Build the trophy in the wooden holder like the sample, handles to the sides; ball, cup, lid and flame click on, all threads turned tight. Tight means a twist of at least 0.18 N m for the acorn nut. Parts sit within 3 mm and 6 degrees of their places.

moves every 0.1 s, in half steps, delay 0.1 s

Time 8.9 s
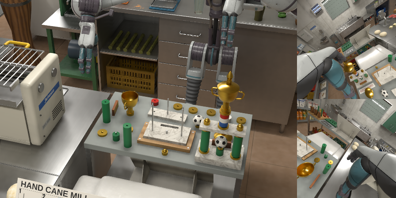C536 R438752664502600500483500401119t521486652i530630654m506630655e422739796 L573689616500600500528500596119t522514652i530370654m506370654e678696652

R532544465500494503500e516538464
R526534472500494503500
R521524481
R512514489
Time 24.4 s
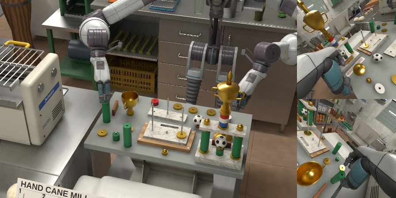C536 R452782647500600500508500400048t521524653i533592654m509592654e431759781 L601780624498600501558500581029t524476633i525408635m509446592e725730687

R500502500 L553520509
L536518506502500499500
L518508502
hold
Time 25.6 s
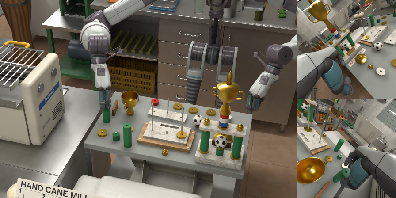C536 R452792647500600500508500400048t521524653i533592654m509592654e433762783 L614784626500600500559500581029t524476633i525408635m509446592e734725697

R500538500
R498524501
R500510500
R500504500
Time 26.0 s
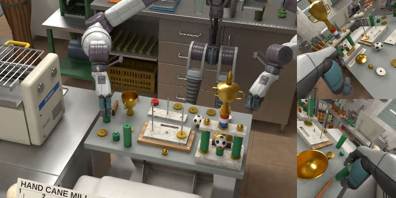C536 R452801647500600500508500400048t521524653i533592654m509592654e435765784 L614784626500600500559500581029t524476633i525408635m509446592e734725697

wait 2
Rt500502500i500499500m500499500
Rt500505500i500495500m500496500
Rt500505500
Rt500505500i500495500m500496500
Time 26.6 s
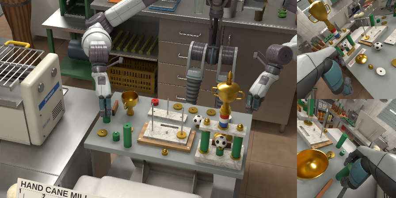C536 R452801647500600500508500400045t522526653i533590654m509591654e435765784 L614784626500600500559500581029t524476633i525408635m509446592e734725697

Rt500504500i500495500m500496500
Rt500504500m500496500
Rt500504500i500495500m500496500
Rt500504500i500495500m500496500
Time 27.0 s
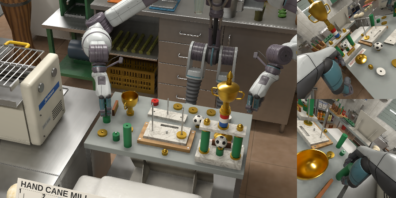C536 R452801647500600500508500400035t522530653i533584655m509586654e435765784 L614784626500600500559500581029t524476633i525408635m509446592e734725697

Rt500499500i501500500m500496500
Ri500501500m500496501
Rm500496501
Rm500495500
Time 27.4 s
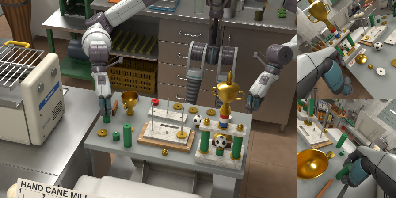C536 R452801647500600500508500400030t521531653i534583655m509580654e435765784 L614784626500600500559500581029t524476633i525408635m509446592e734725697

Rm500494500
Rt500506499i500497499m500498499
Rt500510498i500496499m500498498
Rt500510498
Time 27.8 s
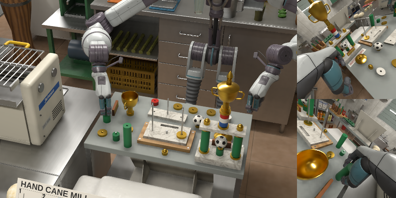C536 R452801647500600500508500400029t522530653i534582655m509576655e435765784 L614784626500600500559500581029t524476633i525408635m509446592e734725697

R500498500500498500500t500509498i499496499m500496498
R500488500t500510498i499495499m500494498
R500474500t501511498i499494499
R506452498
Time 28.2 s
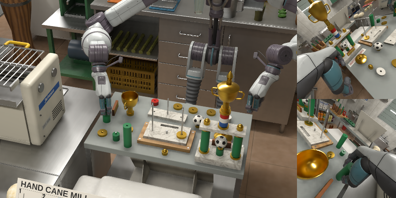C536 R452800647500600500509500400026t522533653i534581654m509578654e434765784 L614785626500600500559500581029t524476633i525408635m509446592e734725697

R515432497
R531418492
R547414486
R563418482
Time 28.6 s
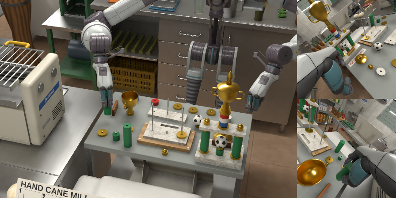C536 R455787646500600500509500400026t522533653i534581655m509577654e433761780 L614784626500600500559500581029t524476633i525408635m509446592e734725697

R574424480
R580432475
R585436472t501513497i499494498
R588442472t501515496i499493498m500493497
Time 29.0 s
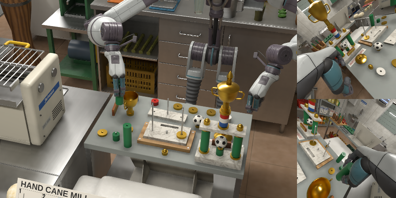C536 R471770642500600500509500400026t522533653i534581655m509577654e435760767 L614785626500600500559500581029t524476633i525408635m509446592e734725697

R590448471t501516496i499492498m500492497
R593454469
R593456466m499492497
R595460465500500500500t501513497i499494498m499493497
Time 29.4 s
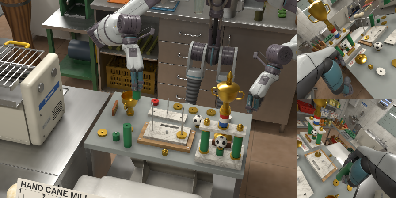C536 R490759635500600500509500400025t522534653i534581654m509577654e441760750 L614784626500600500559500581029t524476633i525408635m509446592e734725697

R594464463t501515496i499493498
R596472459t501516496i499492498
R595478455
R594488453t501511498i499495499m500495499
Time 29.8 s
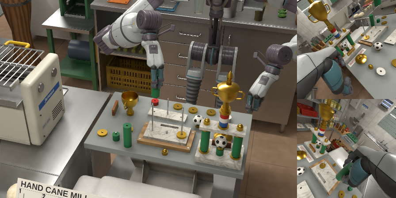C536 R511751627500600500509500400025t522534653i534581654m509577654e452759731 L614784626500600500559500581029t524476633i525408635m509446592e734725697

R591494453
R580506453m500495498
R563514458i499494498m500494497
R544518469t501513497i499493498m500493497
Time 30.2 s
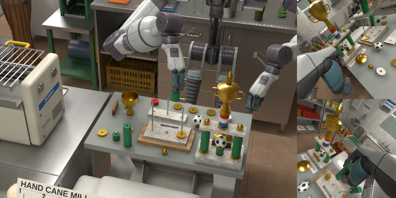C536 R530750617499600501509501400026t522534653i534581655m509578655e465758716 L614785626500600500559500581029t524476633i525408635m509446592e734725697

R525514480t501515496i499492498
R510508490t501514497i499493499
Rt500511497i499495499m499495498
hold
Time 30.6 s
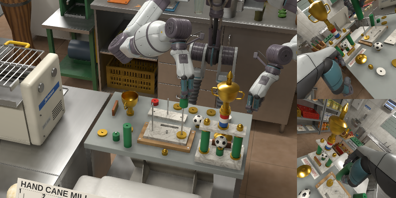C536 R537753612499600500509501400025t522534653i534581655m509577655e470758711 L614784626500600500559500581029t524476633i525408635m509446592e734725697

hold
Ri500494498m500495498
hold
hold
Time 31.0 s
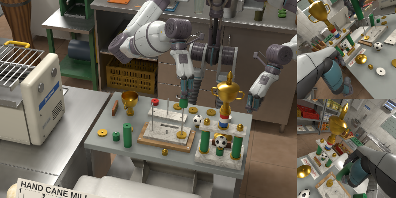C536 R537753612500600500509500400025t521533653i533581655m508577655e470759712 L614784626500600500559500581029t524476633i525408635m509446592e734725697

R499506498
R500514497
R500522497
R499526498
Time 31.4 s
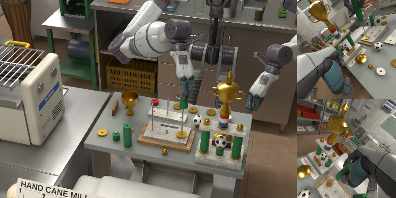C536 R537754612500600500509500400025t521533653i534581654m509577655e470759712 L614784626500600500559500581029t524476633i525408635m509446592e734725697

R498542501
R498562501
R498580501
R497588500
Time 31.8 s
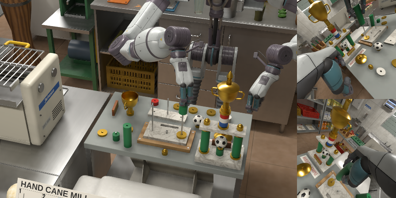C536 R536763612499600500509500400025t521533653i534581654m509577654e470764716 L614784626500600500559500581029t524476633i525408635m509446592e734725697

R498590501e496536532
R498584501e495532531
R497568500t502512498
R498550501
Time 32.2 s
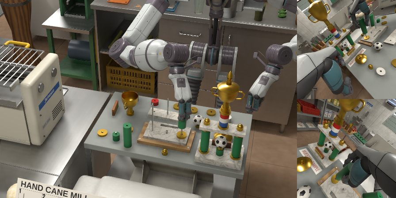C536 R536780612500600500509500400026t521533653i534580654m509577654e469772723 L614785626500600500559500581029t524476633i525408635m509446592e734725697

R500532500t502513497
R500522500t502511498
R500510500
hold
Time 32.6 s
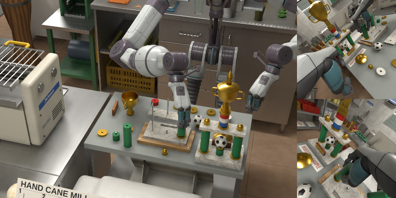C536 R536790612500600500509500400025t522533653i534581654m509577654e470775726 L614784626500600500559500581029t524476633i525408635m509446592e734725697

hold
Rt501509498i499496499m500497499
Rt500503500i500499500m500499500
Rt500499500i500501500m500501500
hold
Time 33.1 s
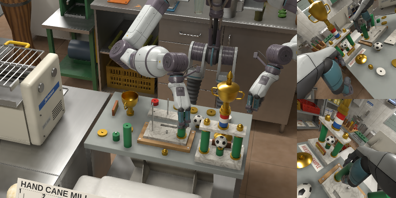C536 R536791612500600500509500400027t522532654i534581654m509578655e470775726 L614784626500600500559500581029t524476633i525408635m509446592e734725697

Rt500499500i500501500m500501500
Ri500501500m500501500
Rt500497500i500503500m500503500
Rt500495500i500505500m500507500
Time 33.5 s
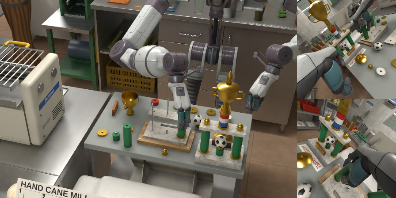C536 R536791612500600500509500400030t522531654i534583654m509579655e470775726 L614785626500600500559500581029t524476633i525408635m509446592e734725697

Rt500497500m500508500
Rt500500499i500502500m500505500
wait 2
Ri499500500
R500498500
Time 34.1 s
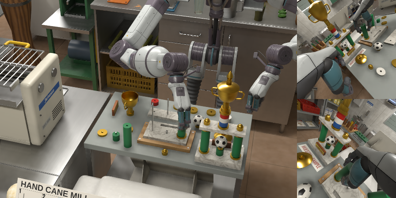C536 R536791612500600500509500400038t522529653i534587654m509587655e470775726 L614784626500600500559500581029t524476633i525408635m509446592e734725697

R500496500
R500480500
R500464500
R502446499
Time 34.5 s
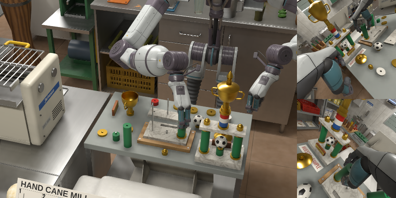C536 R536788612500600500509500400038t522529653i533587654m509587655e470775725 L614785626500600500559500581029t524476633i525408635m509446592e734725697

R500440500
R499448498
R493460497
R475470493
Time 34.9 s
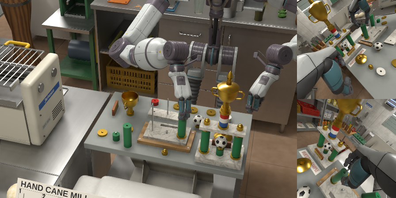C536 R536777612500600500509500400038t522529653i533587654m509587655e469770721 L614784626500600500559500581029t524476633i525408635m509446592e734725697

R455470485
R445470480
R449470480
R474468487
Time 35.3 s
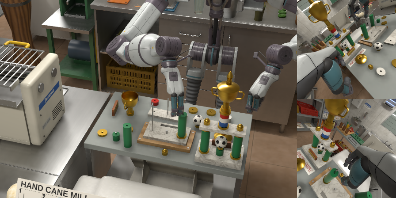C536 R526770609500600500509500400038t522529653i533587654m509587655e466766720 L614784626500600500559500581029t524476633i525408635m509446592e734725697

R504466495
R536470509e509486481
R554476518e514492482
R551498520
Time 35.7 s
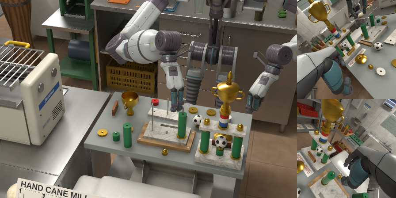C536 R529764609500600500509500400038t522529653i533587654m509587655e466762717 L614784626500600500559500581029t524476633i525408635m509446592e734725697

R537520518
R518536512
R508532504
R501522502
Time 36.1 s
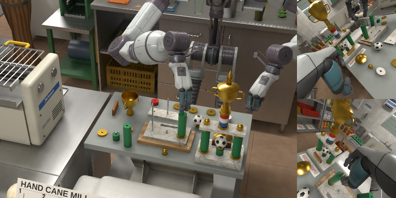C536 R536768612499600500509500400038t522529653i533587654m509587655e469765717 L614785626500600500559500581029t524476633i525408635m509446592e734725697

hold
hold
hold
hold
Rt499495502i499506502m500496497
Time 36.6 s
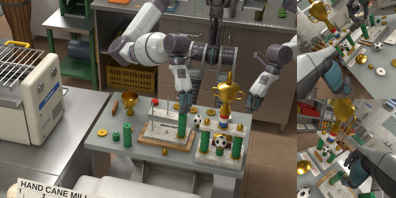C536 R536769612500600500509500400038t522529653i533587654m509587655e469766718 L614784626500600500559500581029t524476633i525408635m509446592e734725697

R500500500t499483503i496520503m498479483
Rt500470501i495532501m498471463
Rt500466498i491532497m500474453
Rt500474496i492521495m501491463
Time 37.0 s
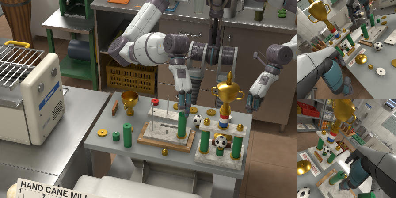C536 R536769612500600500509500400062t521506655i529615657m507560625e469766718 L614784626500600500559500581029t524476633i525408635m509446592e734725697

Rm501499479
Rm501500490
Rm500499495
Rm500499497
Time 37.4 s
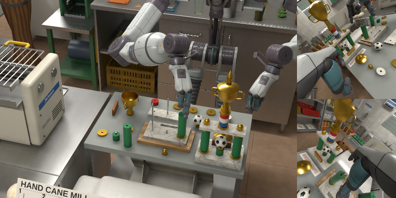C536 R536769612500600500509500400086t521486652i522630653m508555595e469766718 L614784626500600500559500581029t524476633i525408635m509446592e734725697

R498498501t500507502i499498501
R482494506t500511502i499495502
R462488512500502500500t500513501i499492501
R440484523500504500500t500505500i500491501
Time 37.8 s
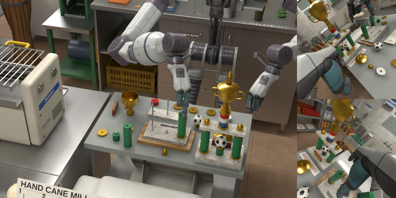C536 R533769613499600500509500400075t521495654i521626654m508554593e468766719 L614785626500600500559500581029t524476633i525408635m509446592e734725697

R424482534500506500500t500503500i500496500
R411484541500508500500t500503500i500502499
R408490546502508499500i500505498
R410496549502508499500i500505498
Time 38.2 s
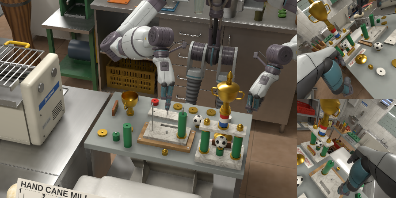C536 R516765620500600500504500400064t521501653i521614657m508554593e459765728 L614784626500600500559500581029t524476633i525408635m509446592e734725697

R412502552500508500500i500505498e442490573
R412510555501508502500i500505498
R413514557501508502500t500501500i500508498
R416520557500508500500t500507501i500503500m500500498
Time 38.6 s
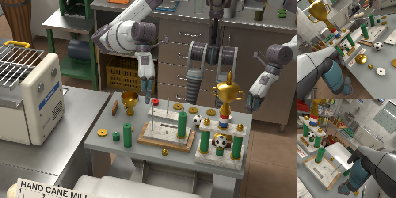C536 R497766631500600500498500400062t521502653i522614657m508554593e446763744 L614785626500600500559500581029t524476633i525408635m509446592e734725697

R420528559500508500500t500499500i500506498m501500500
R426536562503508500500i500502498m500500501
R429542562503510500500t500497499i500501498m500500501
R433548562500510500500i500497499
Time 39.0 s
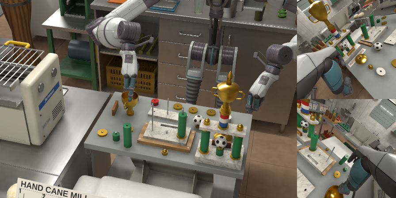C536 R480773645499600500492500400064t521502654i522619655m509554593e437762764 L614784626500600500559500581029t524476633i525408635m509446592e734725697

R438556561500508500500t500501500i500498500
R445562561500508500500t500499500i500497500
R451564559500508500500
R461562549500506500500
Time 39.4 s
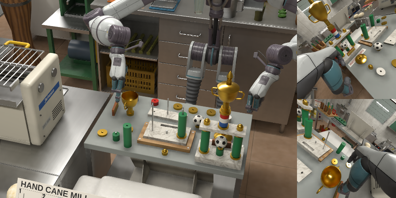C536 R467785658500600499485499401063t521502653i522615654m508554593e431759786 L614784626500600500559500581029t524476633i525408635m509446592e734725697

R472556540500506500500
R482544527
R491530519
R496514508
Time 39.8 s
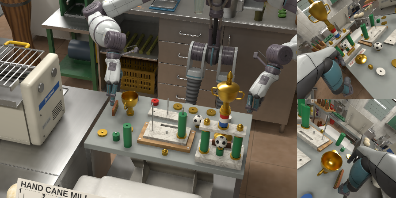C536 R462796666500600499482499402063t521502653i522614654m508554593e429756800 L614784626500600500559500581029t524476633i525408635m509446592e734725697

hold
hold
hold
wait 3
R501512502
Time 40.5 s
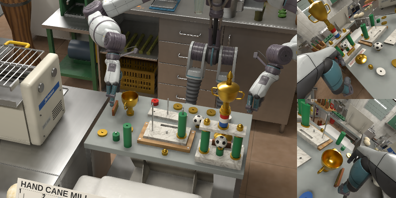C536 R461797666500600500482499402063t521502653i522614654m508554593e429756801 L614784626500600500559500581029t524476633i525408635m509446592e734725697

R500526503
R498540501
R497544500
R498542501
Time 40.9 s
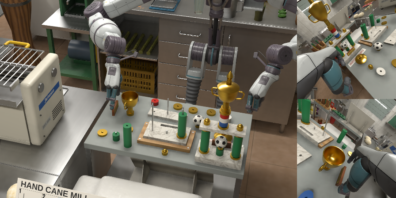C536 R461803667500600500482500402063t521502653i522614654m508554593e430758802 L614784626500600500559500581029t524476633i525408635m509446592e734725697

R498534501
R502524499
R502518499
R500510500
